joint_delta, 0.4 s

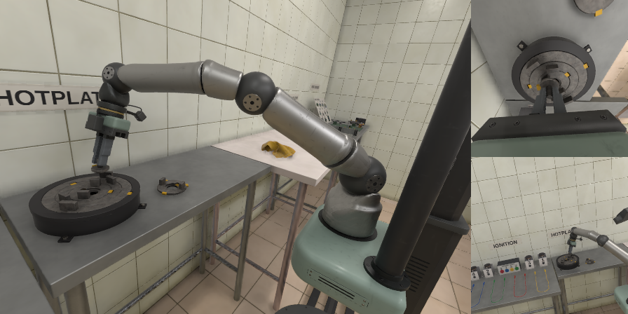R joints -42 55 -28 44 42 80 -78, 612 438 981, -5 33 -94, -99 -14 0, 12. Torso joints 448. Base. Camera 19 676 1213, 53 -78 -33, -81 -58 10

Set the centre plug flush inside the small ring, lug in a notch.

R525588546338486592411488 B500500500
